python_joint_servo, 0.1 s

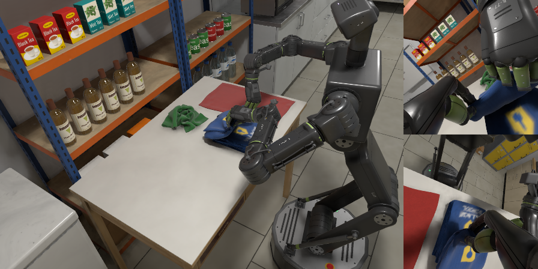R joints 77 36 -77 107 89 -81 -78, 441 -85 982, 48 -6 -88, -68 61 -41, 3, tips 18 43 124, 20 61 125, 5 61 124, -13 56 121, -27 57 110. L joints 59 37 -85 129 -6 -82 84, 470 50 982, 50 -11 -86, -85 13 -51, 1, tips 11 -33 123, 22 -48 125, 5 -50 127, -12 -48 122, -28 -48 109. Torso joints 464. Base. Camera 79 1121 1872, 35 -68 -64, -92 -39 -10
right.servo_j([1.337, 0.628, -1.346, 1.867, 1.553, -1.411, -1.353])
right.gripper.move(0.003)
right.move_thumb(0.018, 0.043, 0.124)
right.move_index(0.020, 0.061, 0.125)
right.move_middle(0.005, 0.061, 0.124)
right.move_ring(-0.013, 0.056, 0.121)
right.move_little(-0.027, 0.057, 0.110)
left.servo_j([1.022, 0.644, -1.491, 2.256, -0.097, -1.434, 1.465])
left.gripper.move(0.001)
left.move_thumb(0.011, -0.033, 0.123)
left.move_index(0.022, -0.048, 0.125)
left.move_middle(0.005, -0.050, 0.127)
left.move_ring(-0.012, -0.048, 0.122)
left.move_little(-0.028, -0.048, 0.109)
torso.move(0.464)
base.move(0.000, 0.000, 0.000)

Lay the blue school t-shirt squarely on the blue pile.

right.servo_j([1.311, 0.637, -1.358, 1.917, 1.522, -1.390, -1.310])
right.gripper.move(0.000)
right.move_thumb(0.020, 0.075, 0.106)
right.move_index(0.020, 0.043, 0.118)
right.move_middle(0.005, 0.052, 0.121)
right.move_ring(-0.012, 0.053, 0.120)
left.servo_j([0.983, 0.656, -1.512, 2.281, -0.149, -1.448, 1.477])
left.gripper.move(0.000)
left.move_thumb(0.019, -0.066, 0.109)
left.move_index(0.019, -0.029, 0.116)
left.move_middle(0.005, -0.037, 0.120)
left.move_ring(-0.012, -0.047, 0.121)
